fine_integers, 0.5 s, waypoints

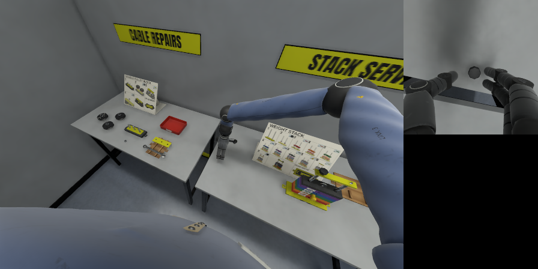R 681 143 65, 0 -1 -100, -98 -18 0, 55, tips 0 -40 177, 15 38 178, -15 38 178. Base. Camera 129 32 885, 59 29 -75, 43 -90 0
68137,14280,6481,24132,-20057,89,5549,0,-3973,17654,1517,3821,17812,-1517,3831,17783,0,0,0

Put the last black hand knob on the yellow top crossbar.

67474,14570,3561,24313,-19833,42,2222,0,-2122,17660,1517,2011,17819,-1517,2021,17789,-2,64,-1
